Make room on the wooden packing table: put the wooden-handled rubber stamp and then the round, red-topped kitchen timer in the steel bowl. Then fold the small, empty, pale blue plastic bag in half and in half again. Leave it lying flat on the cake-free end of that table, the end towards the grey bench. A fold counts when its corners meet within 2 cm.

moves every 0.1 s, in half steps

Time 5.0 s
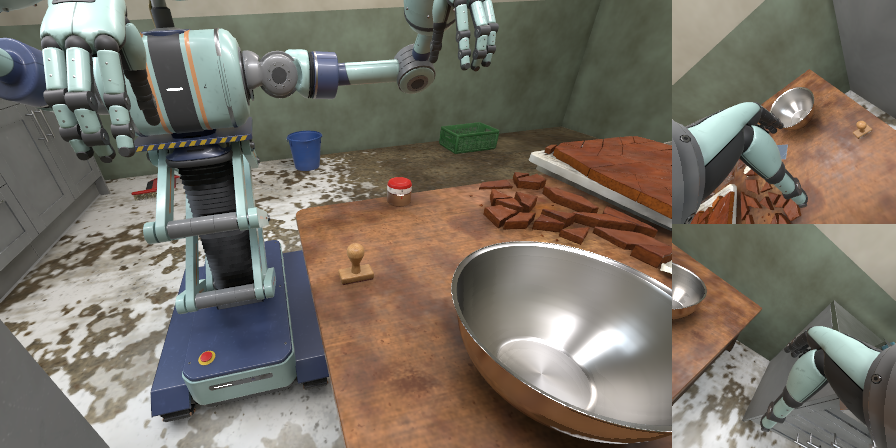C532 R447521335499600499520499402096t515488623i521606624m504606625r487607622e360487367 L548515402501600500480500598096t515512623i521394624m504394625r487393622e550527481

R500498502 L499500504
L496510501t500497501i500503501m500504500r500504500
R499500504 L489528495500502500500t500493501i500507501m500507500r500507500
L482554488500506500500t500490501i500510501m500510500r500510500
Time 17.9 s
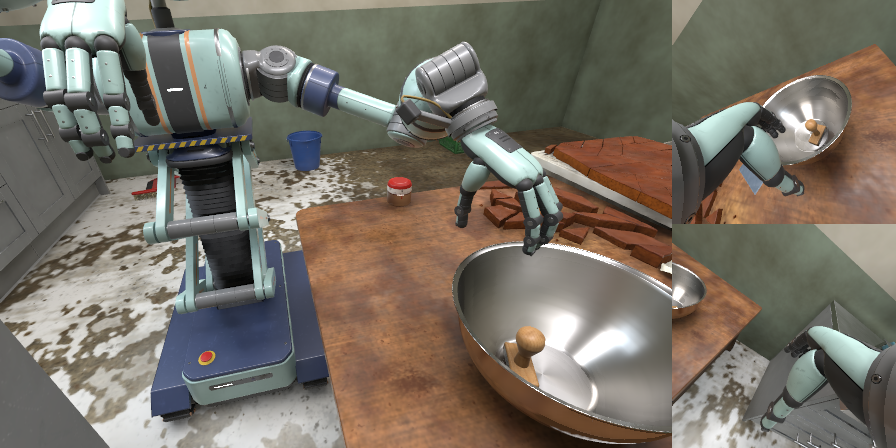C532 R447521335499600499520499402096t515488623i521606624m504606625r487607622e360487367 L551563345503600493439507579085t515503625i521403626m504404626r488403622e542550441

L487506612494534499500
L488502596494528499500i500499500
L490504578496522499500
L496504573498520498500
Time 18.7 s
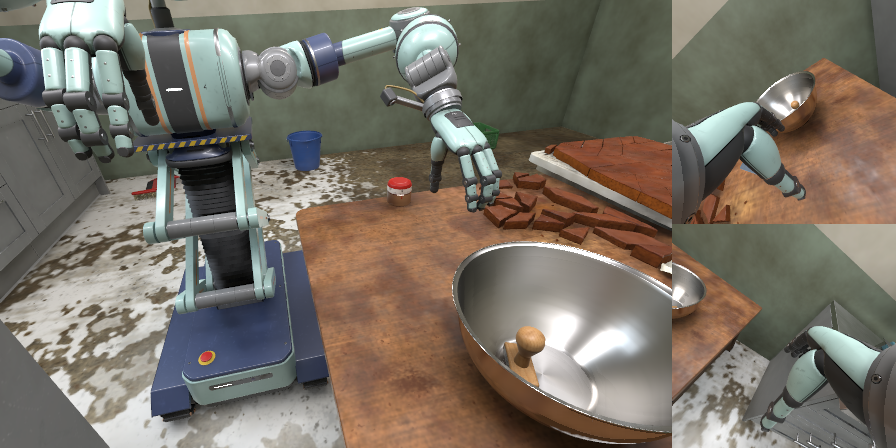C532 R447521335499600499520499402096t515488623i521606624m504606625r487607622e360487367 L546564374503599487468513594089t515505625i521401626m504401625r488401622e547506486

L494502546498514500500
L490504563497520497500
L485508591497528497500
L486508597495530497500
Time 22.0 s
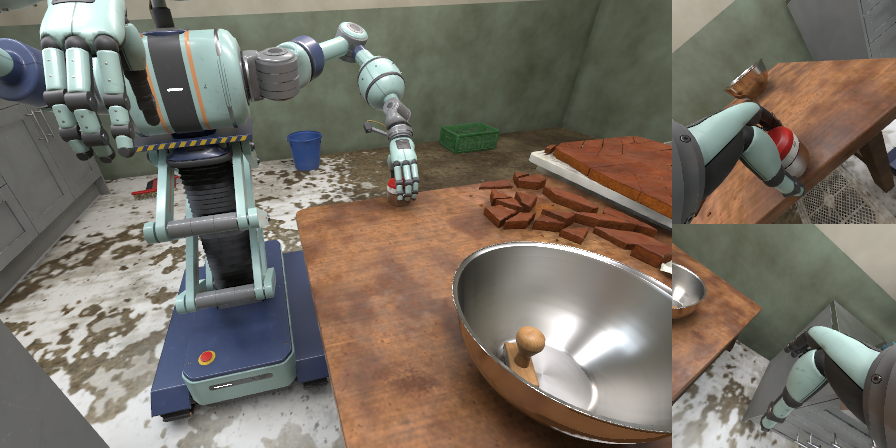C532 R447521335499600499520499402096t515488623i521606624m504606625r487607622e360487367 L536595439500598480498520598085t515502625i521403626m504402625r488403622e511513541

Lt500499500i500499500m500501500
Lt500499500i500499500
Lt500493500i500503500m500503500r500504500
Lt500502500i500499500m500501500r500501500
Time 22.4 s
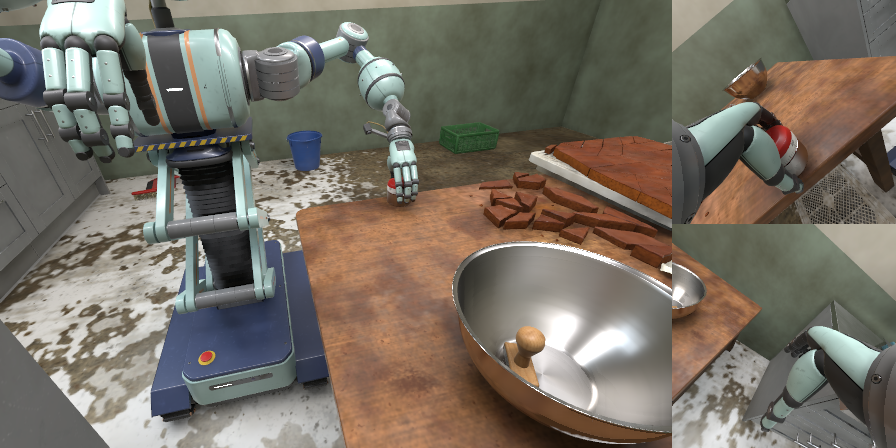C532 R447521335499600499520499402096t515488623i521606624m504606625r487607622e360487367 L536596439500598480498520598075t515496625i521406626m504404625r488406622e511513540

Lt500499500i500502500m500504500r500503500
Lt500499499i500504499m500506500r500505500
Lt500492499i500509499m500510500r500509500
Lt500492500i500509500m500511500r500511500
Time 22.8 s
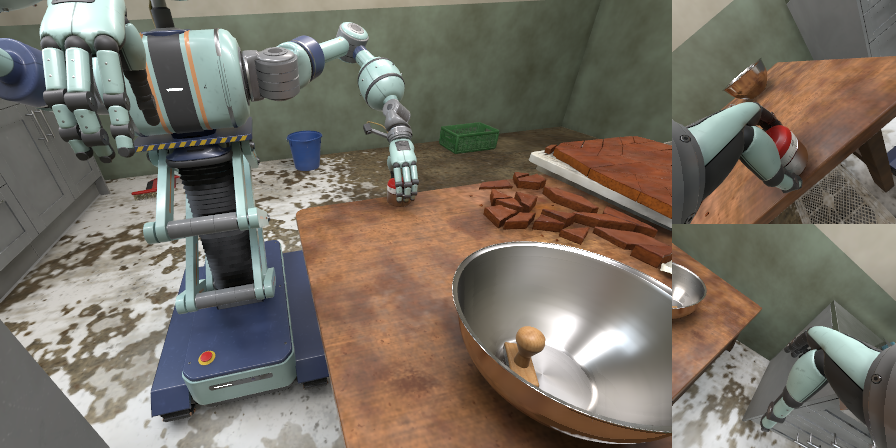C532 R447521335499600499520499402096t515488623i521606624m504606625r487607622e360487367 L536596439500598480498520598065t515493625i521412625m504412625r488413622e511513540

Lt500491500i500509500m500511500r500511500
Lt500490500i500510500m500511500r500511500
Lt500500499i501500500m500501500r500503500
Lt500489499i500504500m500502499
Lt501478497i500509499m500505498
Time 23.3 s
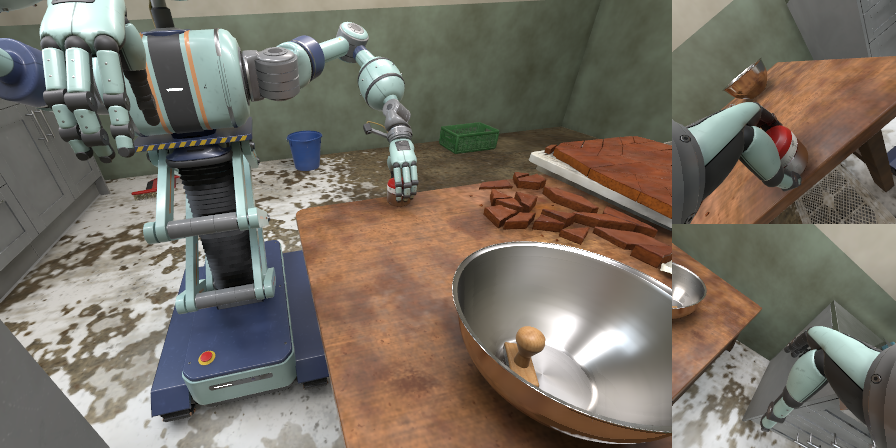C532 R447521335499600499520499402096t515488623i521606624m504606625r487607622e360487367 L536596439500598481498519598059t515491624i521417626m504417626r488422622e511513540

Lt501474496i499513498m500507498
Lt501476497i499513499m500508499
Lt502474495i499516498m500512498r500503500
hold
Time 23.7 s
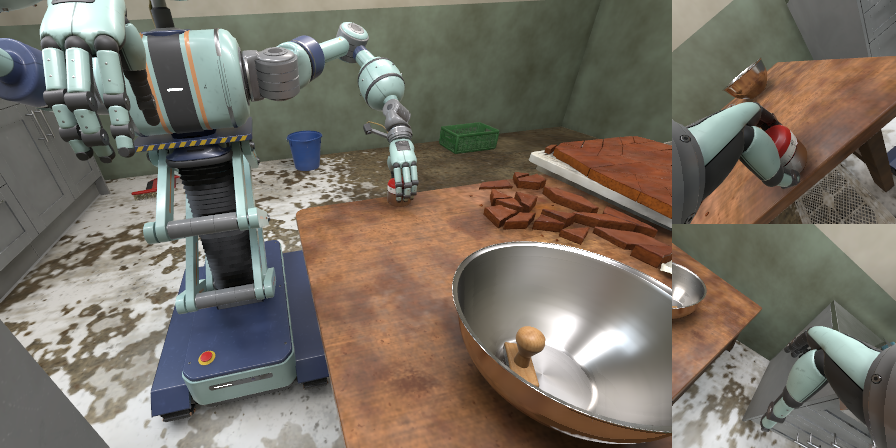C532 R447521335499600499520499402096t515488623i521606624m504606625r487607622e360487367 L536596439500598481498519598056t515488624i521417625m503417625r488422622e511513540

Lm501512498r500503500
hold
L501496504
L504478501
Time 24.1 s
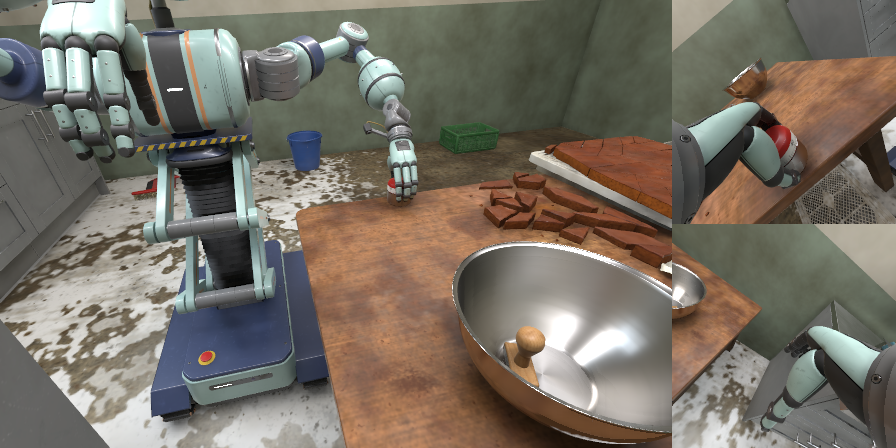C532 R447521335499600499520499402096t515488623i521606624m504606625r487607622e360487367 L536595439500598481498519598055t516488624i521418625m504418625r488424622e511513540

L506456493
L511440468
L518432439t500473495
L523432419e577426413
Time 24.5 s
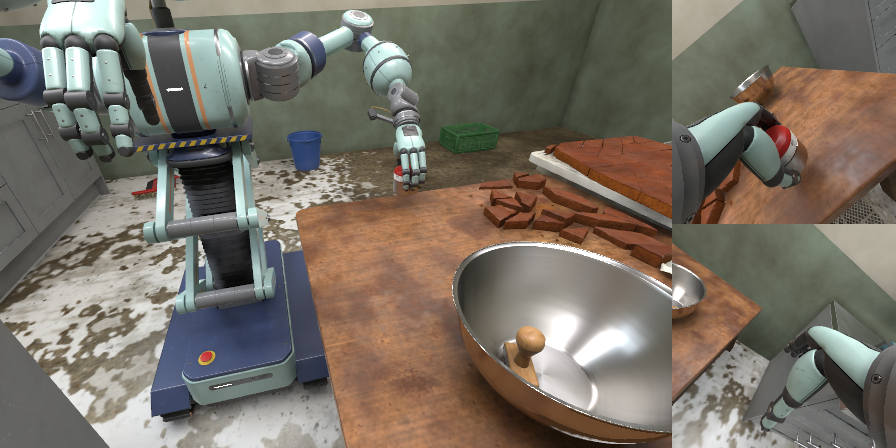C532 R447521335499600499520499402096t515488623i521606624m504606625r487607622e360487367 L539583430500598481498519598055t516488624i521418625m504418625r488424622e515506536

L522432415e573428406
L522436415498498500500e565442406
L522436413
L523442411
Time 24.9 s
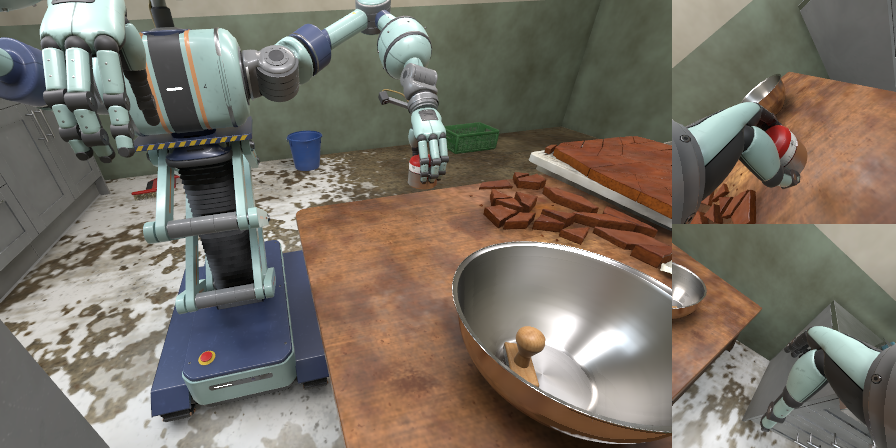C532 R447521335499600499520499402096t515488623i521606624m504606625r487607622e360487367 L544570411500598481497519598055t515488624i521418625m504418625r488424622e527494520

L523446407
L526454403
L527460401
L527468401e555530402
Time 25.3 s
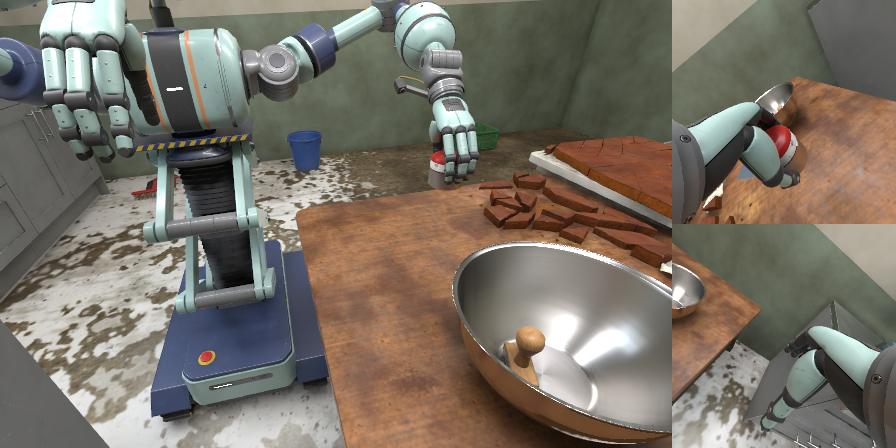C532 R447521335499600499520499402096t515488623i521606624m504606625r487607622e360487367 L549562389500598481497519598055t515488624i521418625m504418625r488424622e537493504

L527474401e554546399
L522484413e551570413
L518490430
L515494442
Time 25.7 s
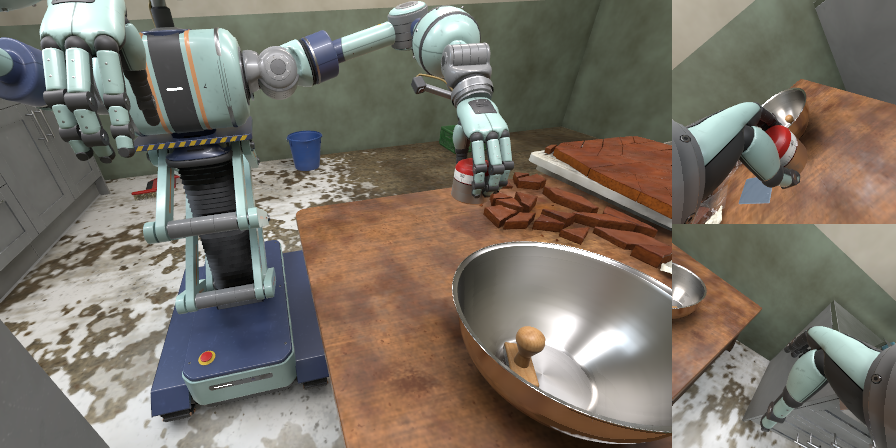C532 R447521335499600499520499402096t515488623i521606624m504606625r487607622e360487367 L553559370500598481497519598055t515488624i521418625m504418625r488424622e546503488

L515496454
L518500467500498500500e523662436
L515500471e508676428
L506498464498500500500e495662413
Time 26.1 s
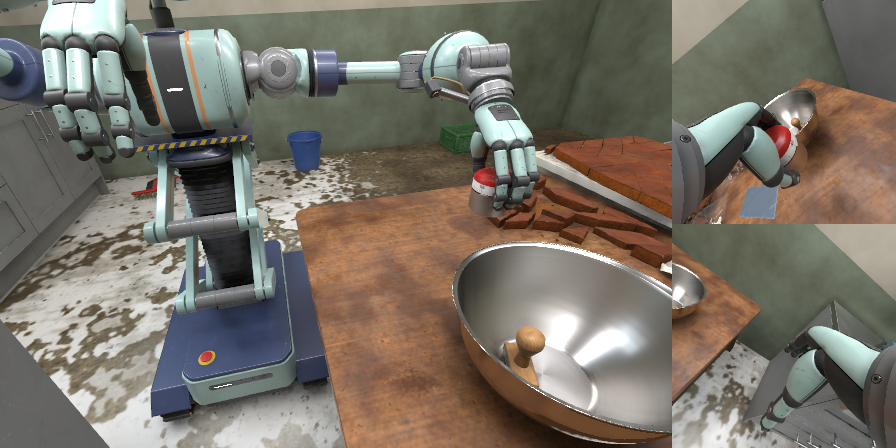C532 R447521335499600499520499402096t515488623i521606624m504606625r487607622e360487367 L557560361500598482496518598055t515488624i521418625m504418625r488424622e550528477

L505496458e485626402
L512494437e473602375
L518496414e465576350
L519498398
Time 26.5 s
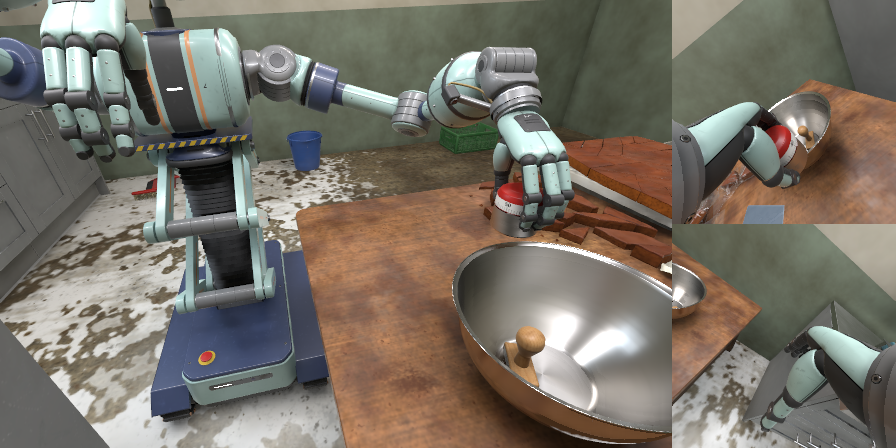C532 R447521335499600499520499402096t515488623i521606624m504606625r487607622e360487367 L561560345500598481496519598055t515488624i521418625m504418625r488424622e546549456

L523496392
L522500394
L521510398
L520536412498498498500
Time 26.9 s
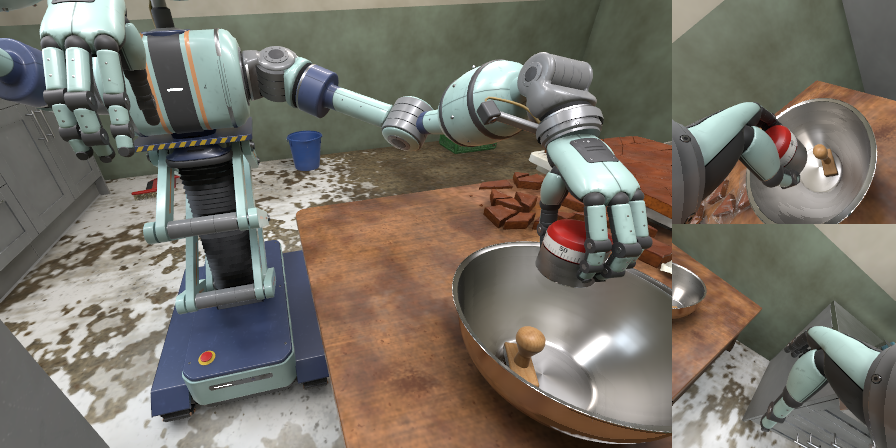C532 R447521335499600499520499402096t515488623i521606624m504606625r487607622e360487367 L566562322500598481496519598055t515488624i521418625m504418625r488424622e537547429

L516562430
L510584457
L504594481
L502582498
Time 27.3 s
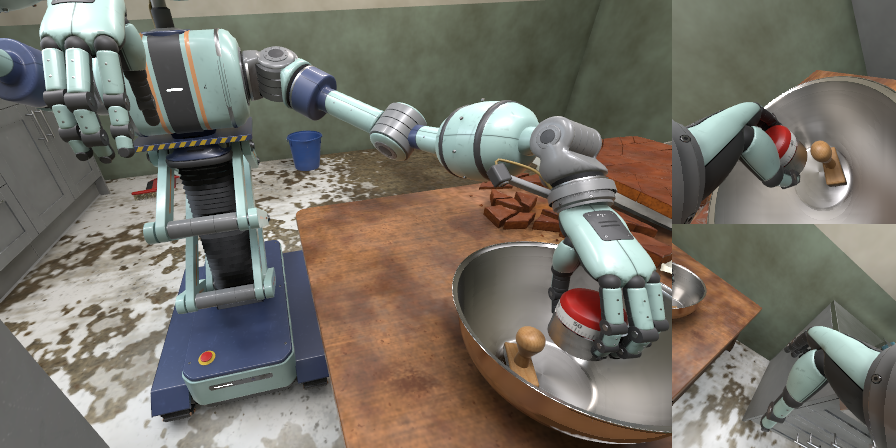C532 R447521335499600499520499402096t515488623i521606624m504606625r487607622e360487367 L568580313501598482496518598055t515488624i521418625m504418625r488424622e530548418

L502558502
L499528504
L497506505
hold
hold
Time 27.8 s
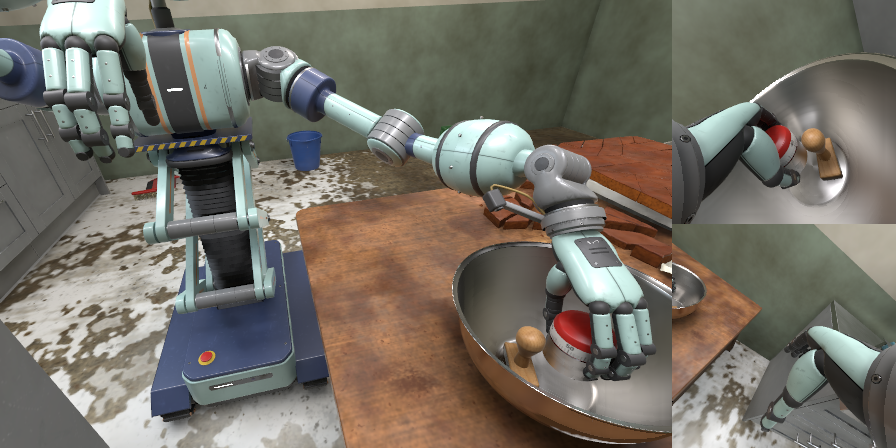C532 R447521335499600499520499402096t515488623i521606624m504606625r487607622e360487367 L568586313501598481496519598055t515488624i521418625m504418625r488424622e529551418

hold
hold
hold
L495494505
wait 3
L495510505
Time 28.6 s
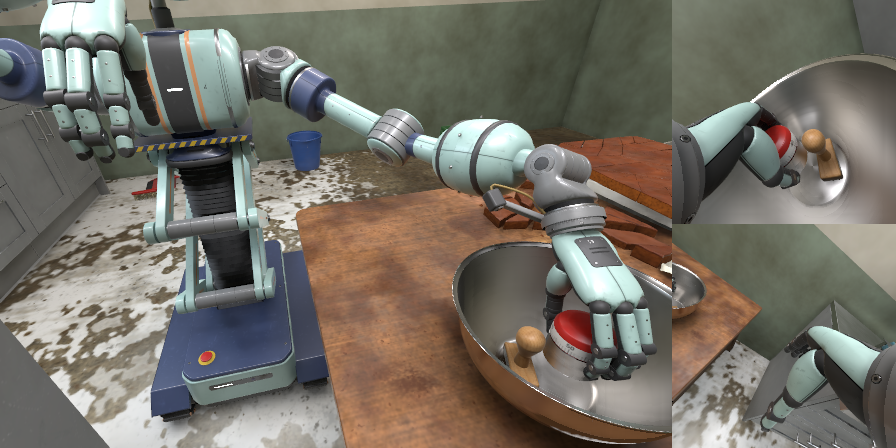C532 R447521335499600499520499402096t515488623i521606624m504606625r487607622e360487367 L568586313501598481496519598055t515488624i521418625m504418625r488424622e529550418

L494524507
L494530507
L496524507
L496518507
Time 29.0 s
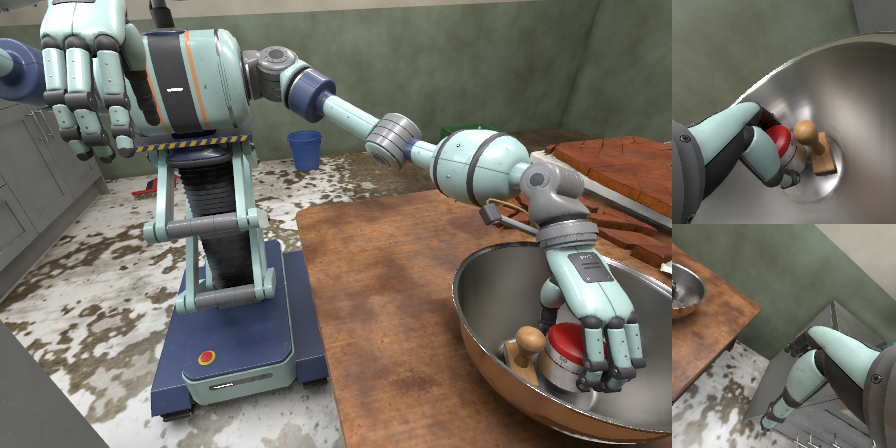C532 R447521335499600499520499402096t515488623i521606624m504606625r487607622e360487367 L568592312501598481496519598055t515488624i521418625m504418625r488424622e528553418

L496516507t501480497i500512499m500509498
L496510507t500493500i500504500m500503500
Lt500501500i500499500m500499500r500499500
L496498507
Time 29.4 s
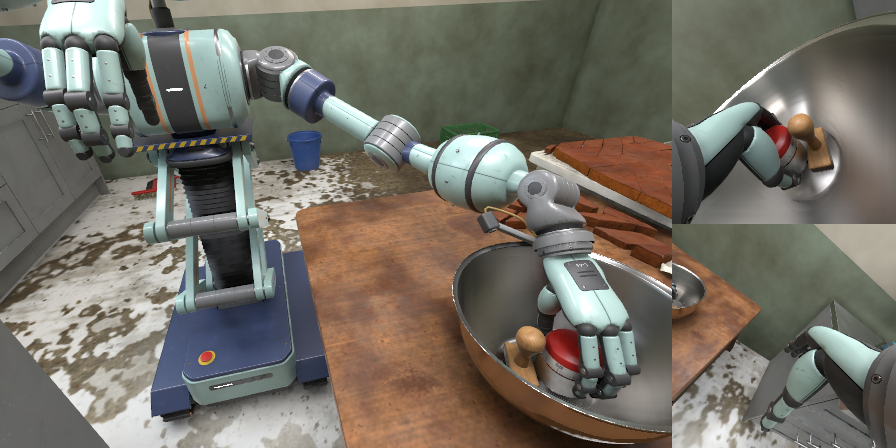C532 R447521335499600499520499402096t515488623i521606624m504606625r487607622e360487367 L568595313501598481496519598059t515490624i521417625m504416626r488424622e527553417

Li500499500m500499500r500498500
Lt500501500i500499500m500499500r500498500
Lt500502500i500497500m500497500r500496500
Lt500507500i500493500m500494500r500492500
Li500494500m500494500r500489500
